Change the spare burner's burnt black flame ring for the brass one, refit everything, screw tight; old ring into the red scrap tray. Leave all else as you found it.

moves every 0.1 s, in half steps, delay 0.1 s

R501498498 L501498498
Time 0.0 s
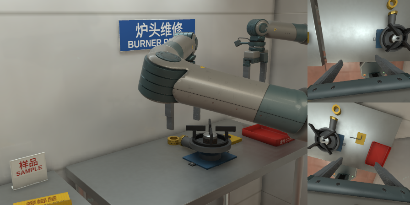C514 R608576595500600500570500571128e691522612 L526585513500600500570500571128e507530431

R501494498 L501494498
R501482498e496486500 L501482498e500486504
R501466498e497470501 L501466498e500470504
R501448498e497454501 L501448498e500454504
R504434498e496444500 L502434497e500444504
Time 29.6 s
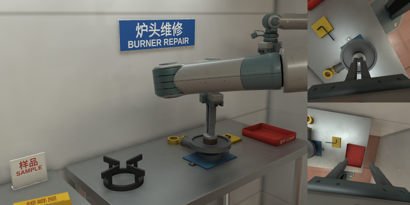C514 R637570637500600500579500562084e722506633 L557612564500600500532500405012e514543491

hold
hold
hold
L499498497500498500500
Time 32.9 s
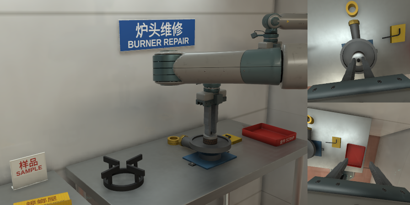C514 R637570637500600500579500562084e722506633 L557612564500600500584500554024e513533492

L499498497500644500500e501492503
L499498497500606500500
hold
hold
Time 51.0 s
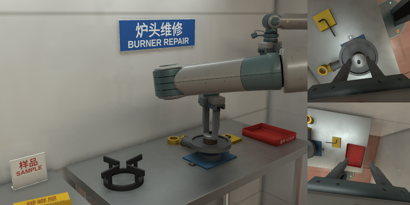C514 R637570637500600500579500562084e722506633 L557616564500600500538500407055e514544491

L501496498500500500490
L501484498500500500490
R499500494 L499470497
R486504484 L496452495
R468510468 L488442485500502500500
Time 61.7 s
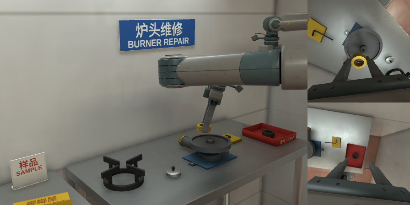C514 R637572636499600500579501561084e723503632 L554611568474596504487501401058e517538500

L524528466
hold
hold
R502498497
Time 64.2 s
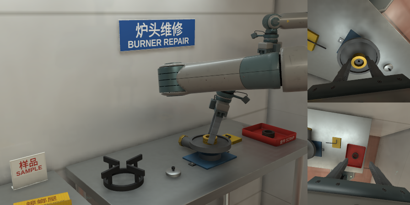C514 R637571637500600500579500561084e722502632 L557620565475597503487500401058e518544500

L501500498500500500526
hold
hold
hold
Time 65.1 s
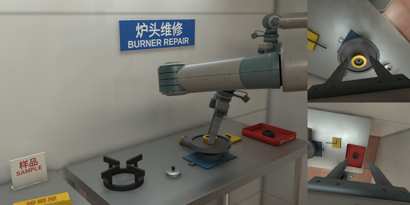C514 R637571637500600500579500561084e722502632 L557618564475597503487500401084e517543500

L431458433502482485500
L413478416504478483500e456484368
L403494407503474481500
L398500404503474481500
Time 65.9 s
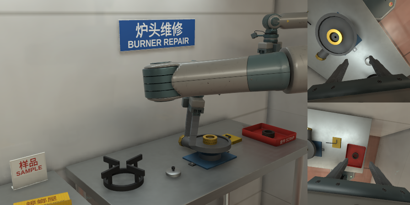C514 R636570636500600500579500561084e722502632 L532612541491600501510502400084e507539461

L430568432499480487500e504516422
L450586452498486492500
L472584473
L488568485
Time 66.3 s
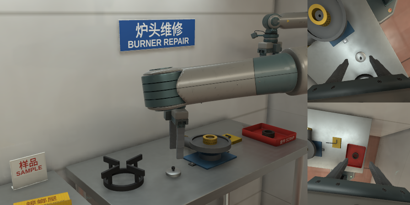C514 R636570636500600500579500561084e722502632 L519621529499600500521500402084e508541446

L498542496
L501520498
hold
hold
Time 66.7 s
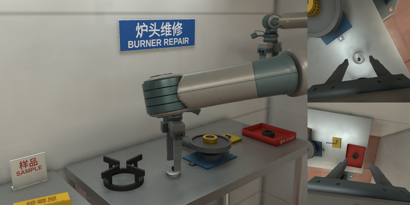C514 R636571636500600500579500561084e722502632 L517630528500600500523500403084e508544445

hold
L501514498
L501530498
L501542498
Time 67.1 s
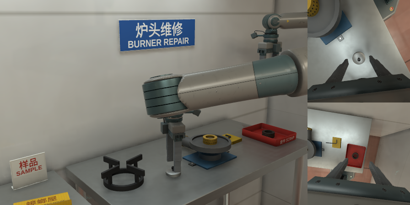C514 R636571636500600500579500561084e722502632 L517632527500600500523500403084e508545445

L501542498501500498500
L501530498
hold
hold
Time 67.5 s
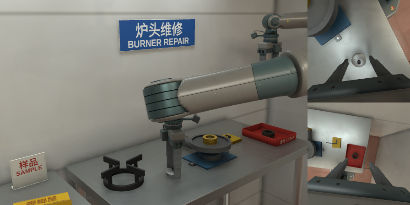C514 R636571636500600500579500561084e722502632 L517637527501600500523500403084e509547445

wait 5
L503498499
hold
hold
L503498499500500500460
L503498499500500500460
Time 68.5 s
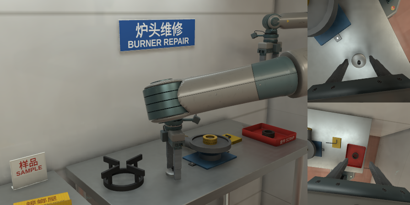C514 R636571636500600500579500561084e722502632 L517638528501600500523500403081e509548445

L501498498500500500460
L501498498500500500490
L501488498500500500490
L501470498500500500490
L502440501
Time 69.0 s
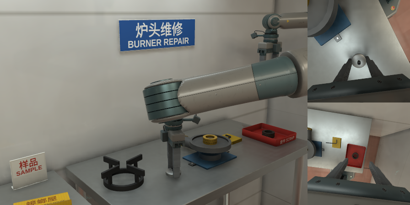C514 R636571636500600500579500561084e722502632 L517638527501600500523500403056e509548445

L503408499e495462497
L503382502e494450498
L507366504500498500500e494446498
L523370519500494500500e493450522
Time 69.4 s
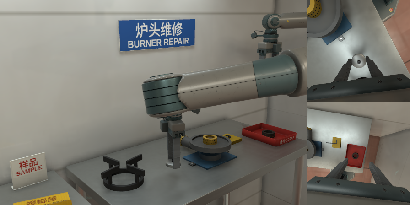C514 R636570636500600500579500561084e722502632 L518623528501600500523500403056e508540444

L546390539500488500500
L572420562499482502500
L589452580499478502500
L600476589500476500500
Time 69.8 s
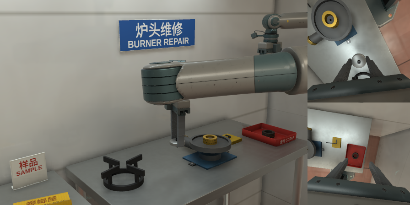C514 R636570636500600500579500561084e722502632 L523608533500600500528500404056e507536449

L605490593500474500500
L606496594501472498500
L607496592500472500500e523508635
L604500590500474500500e527506629
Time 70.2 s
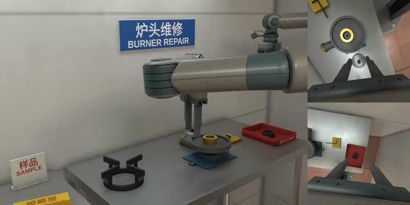C514 R636571637500600500579500561084e722502632 L539606548500600500542500409056e508537468

L597506586500476500500e531510619
L579518569503480499500e530516595
L552528545
L529528521
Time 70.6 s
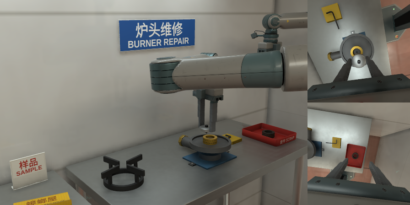C514 R637571637500600500579500561084e722502632 L554607562500600499554500416056e512538488

L513520506500496500500
L504508500500498500500
hold
L501498498
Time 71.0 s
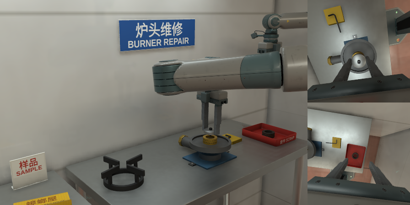C514 R636571636500600500579500561084e722502632 L557611565500600500556500417056e514541492

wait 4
L499496497
hold
hold
L499502497
L498508496
L499514497
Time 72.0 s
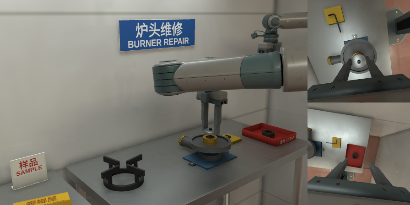C514 R637571637500600500579500561084e722502632 L557611565500600500556500417056e514541491

L499516497
L501516498
L501514498
L501510498
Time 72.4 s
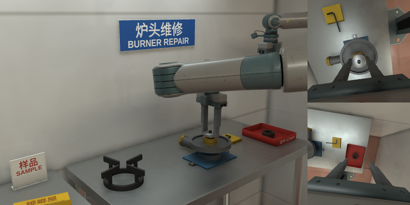C514 R637571637500600500579500561084e722502632 L557614565500600500556500417056e514543491

hold
hold
hold
hold
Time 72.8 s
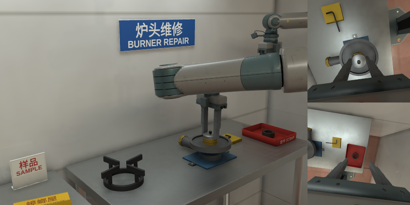C514 R637571636500600500579500561084e722502632 L557616565500600500556500417056e514543491

L500498496500500500510
hold
hold
hold
L501498498
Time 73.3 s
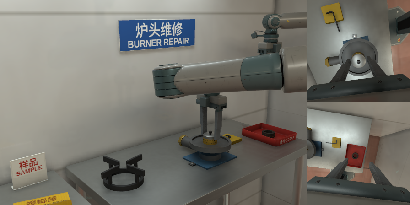C514 R637571637500600500579500561084e722502632 L557616564500600500556500417066e514543491

L501490498
L501482498
L499474497
L499474497
hold
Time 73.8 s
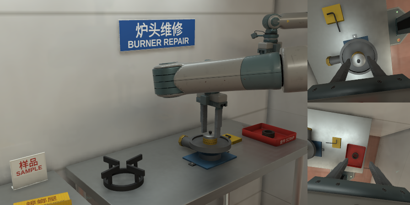C514 R637571637500600500579500561084e722502632 L557613564500600500556500417066e514542491

hold
hold
hold
L501498498500500500460
L501498498500500500460
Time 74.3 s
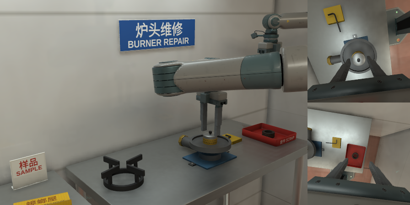C514 R637571637500600500579500561084e722502632 L557612564500600500556500417066e514541491

L501498498500500500460
L499498497500500500464
hold
hold
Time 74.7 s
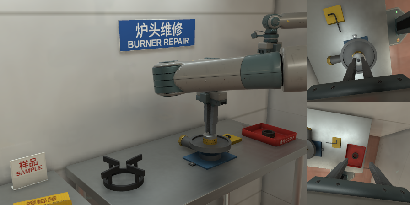C514 R637571637500600500579500561084e722502632 L557611564500600500556500417012e514541491

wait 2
L501498498500504500500
L501498498500524500500
L501498498500550500500
L501498498500586500500
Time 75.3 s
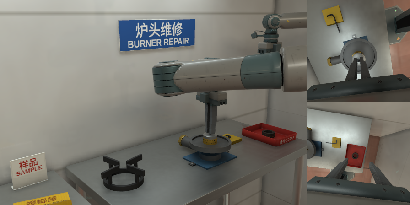C514 R637571637500600500579500561084e722502632 L557611564500600500551500414012e514541491

L501498498500616500500e502486508
L501498498500636500500
L501498498500646500500
L501498498500650500500
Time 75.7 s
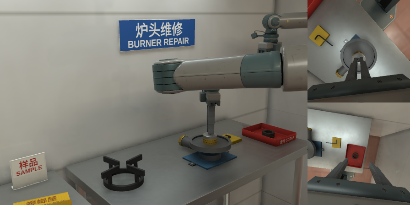C514 R637571636500600500579500561084e722502632 L557611564500600500491500400012e514540491

L501498498500650500500
L501498498500650500500
L501498498500650500500e501490506
L501498498500652500500
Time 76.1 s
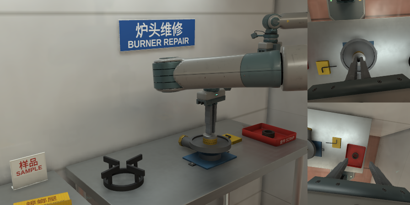C514 R637571637500600500579500561084e722502632 L557612564500600500421500439012e514539492

L501498498500652500500
L501498498500652500500
L501498498500650500500e501488506
L501498498500650500500
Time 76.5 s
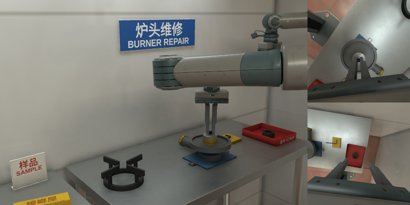C514 R637571636500600500579500561084e722502632 L557612564500600500402500518012e514537492

L501498498500652500500
L501498498500652500500
L501498498500652500500
L501498498500650500500e501492503
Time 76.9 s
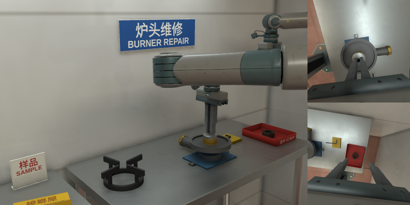C514 R637571636500600500579500561084e722502632 L557612564499600500456500590012e513535492

L501498498500650500500
L501498498500650500500
L501498498500652500500
L501498498500652500500e501492503
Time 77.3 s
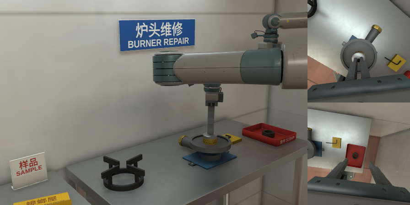C514 R637571636500600500579500561084e722502632 L557612564500600500526500596012e513534492

L501498498500652500500
L501498498500650500500
L501498498500650500500
L501498498500650500500e501490503
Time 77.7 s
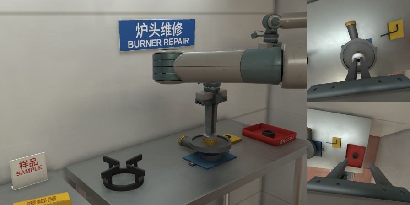C514 R636571636500600500579500561084e722502632 L557612564500600500589500545012e513533492

L501498498500644500500
L501498498500606500500
hold
L501498498500526500500
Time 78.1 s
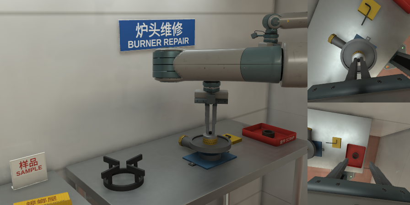C514 R637571636500600500579500561084e722502632 L557612564500600500597500476012e513531492

hold
hold
hold
L503498499500476500513
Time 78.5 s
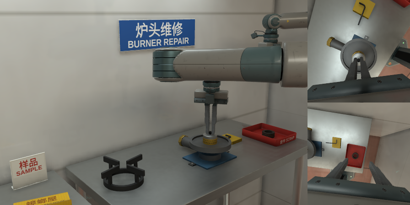C514 R637571636500600500579500561084e722502632 L557612564500600500595500469012e513531492

L502498501500450500500
L502498501500412500500
L501498498500382500500
L499498497500362500500e500506500
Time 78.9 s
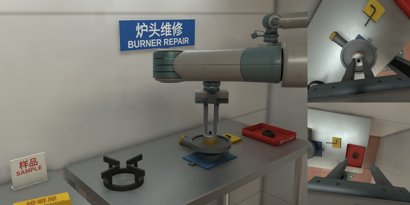C514 R637571637500600500579500561084e722502632 L557612565500600500600500499025e513532492

L499498497500354500500
L499498497500352500500
L499498497500350500500
L501498498500350500500e501504503
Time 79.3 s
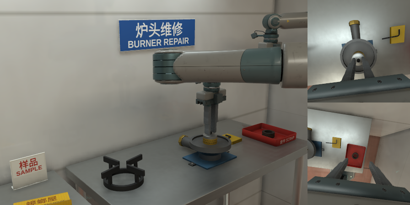C514 R637571637500600500579500561084e722502632 L557612565500600500563500578025e513533492

L501498498500348500500
L501498498500348500500
L501498498500348500500
L501498498500350500500
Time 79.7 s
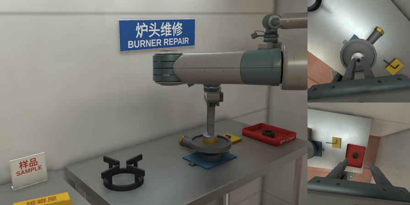C514 R637571637500600500579500561084e722502632 L557612565500600500495500600025e513534492

L499498497500350500500
L499498497500350500500e502510501
L499498497500348500500
L502500497500348500500
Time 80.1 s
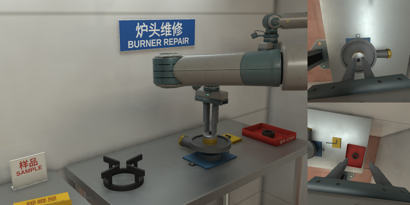C514 R636570637499600500579500561084e722502632 L557611565500600500417500555025e513536492

L502500497500348500500e502508504
L501500498500350500500
L501498498500350500500
L501498498500350500500
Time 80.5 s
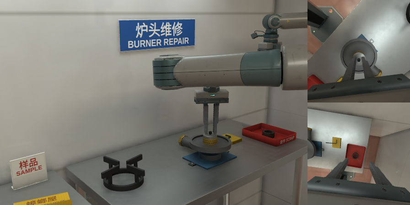C514 R637571637500600500579500561084e722502632 L557612565500600500403500476025e513537492

L501498498499348502500
L499498497499348502500e502510504
L501498498499348502500
L501498498502350501500
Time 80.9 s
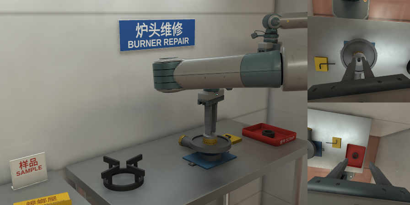C514 R637571637500600500579500561084e722502632 L557612565500600499444500417025e514539492

L501498498502350501500
L499498497500350500500e502510501
L500498496500356500500
L501498498500394500500
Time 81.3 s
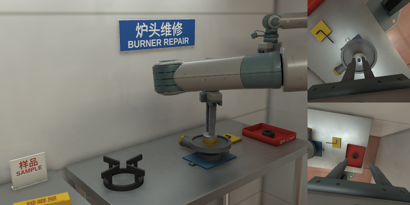C514 R637571636500600500579500561084e722502632 L557612565500600500523500403025e514541491

hold
hold
L501498498500492500500
hold
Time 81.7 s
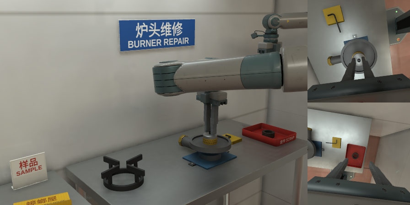C514 R637571637500600500579500561084e722502632 L557612565500600500556500417025e514541491

hold
L499498497500524500476
L499500497500550500500
L499500497500588500500
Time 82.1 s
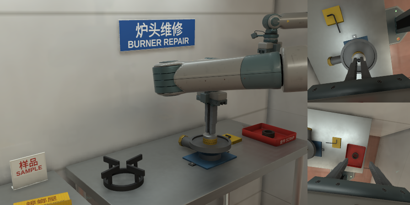C514 R637571636500600500579500561084e722502632 L557612565500600500548500412012e514541491

L498500499500616500500
L498500499500636500500e500484504
L498500499500646500500
L500500500500650500500
